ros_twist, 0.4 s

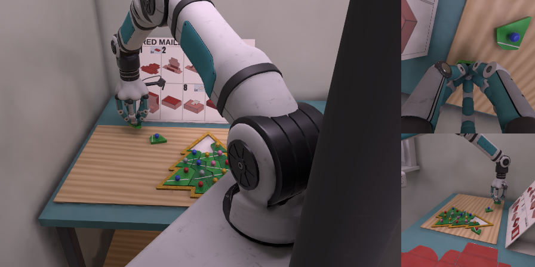R 683 -281 842, 0 0 -100, -6 100 0, 10, tips 0 -13 147, 12 -4 147, 8 10 147, -8 10 147, -12 -4 147. Base. Camera -73 354 1412, 51 -67 -55, -80 -60 0

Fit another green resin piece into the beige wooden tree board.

twist: {linear: {x: -0.069, y: -0.016, z: 0.044}, angular: {x: -0.01, y: 0.00, z: -1.02}}
gripper: {position: 0.000}
thumb: {thumb_x: 0.000, thumb_y: 0.000, thumb_z: 0.000}
index: {index_x: 0.000, index_y: 0.000, index_z: 0.000}
middle: {middle_x: 0.000, middle_y: 0.000, middle_z: 0.000}
ring: {ring_x: 0.000, ring_y: 0.000, ring_z: 0.000}
little: {little_x: 0.000, little_y: 0.000, little_z: 0.000}
cmd_vel: {linear: {x: 0.000, y: 0.000}, angular: {z: 0.000}}
